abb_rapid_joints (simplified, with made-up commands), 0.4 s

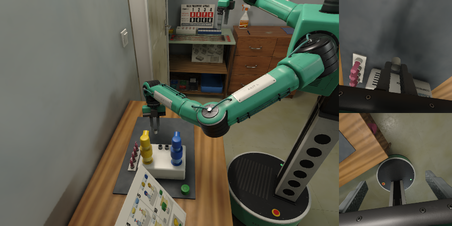R joints 104 29 -75 106 -72 107 -98, 495 -80 475, 0 0 -100, 0 -100 0, 110. L joints 55 45 -62 75 55 -102 -32, 627 440 86, -18 28 -94, -83 -55 -1, 17. Torso joints 725. Base. Camera 197 1049 764, 39 -68 -62, -88 -48 -2
T_ROB_R: MoveAbsJ [103.6,29.0,-75.3,106.4,-72.1,106.6,-98.5], v10, fine, tool0;
T_ROB_R: g_MoveTo 110.0;
T_ROB_L: MoveAbsJ [54.8,44.7,-61.7,74.7,55.4,-101.8,-32.1], v10, fine, tool0;
T_ROB_L: g_MoveTo 17.0;
Set_torso [725.4];
Set_base [0.0,0.0,0.0];

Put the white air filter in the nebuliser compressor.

T_ROB_R: MoveAbsJ [103.6,29.0,-75.3,106.3,-72.1,106.6,-98.5], v10, fine, tool0;
T_ROB_L: MoveAbsJ [56.8,54.3,-60.1,79.1,59.5,-104.1,-37.0], v300, fine, tool0;
T_ROB_L: g_MoveTo 14.0;
Set_base [0.0,-0.1,0.0];
